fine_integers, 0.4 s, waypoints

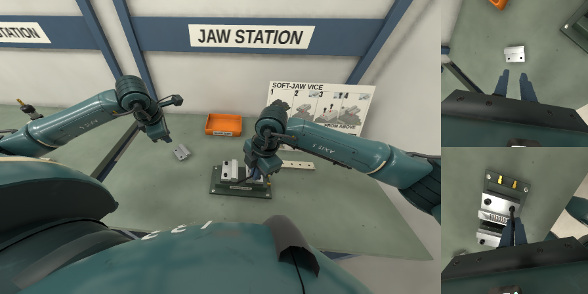R 394 15 114, 0 1 -100, -70 -71 0, 5. L 406 340 174, 36 11 -93, -70 -62 -35, 24. Base. Head 20 46. Camera 105 28 521, 65 24 -72, 35 -94 0
39390,1459,11420,-29034,11895,68,482,40560,33956,17424,-25863,12095,-4160,2371,0,0,0,3531,8028

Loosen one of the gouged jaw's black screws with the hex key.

39372,1432,11349,-29039,11899,90,1782,40589,33950,17395,-25864,12095,-4156,2371,0,0,0,3528,8026
